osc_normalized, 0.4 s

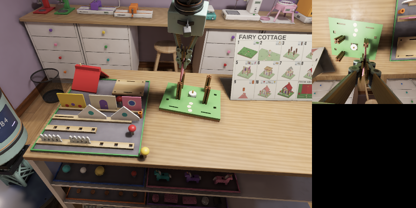R 886 197 189, 5 28 -96, -98 20 0, 4. Camera 806 -521 578, -3 75 -66, 100 6 2

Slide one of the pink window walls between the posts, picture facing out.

[0.002, 0.002, -0.055, -0.029, 0.009, 0.000, 1.00]
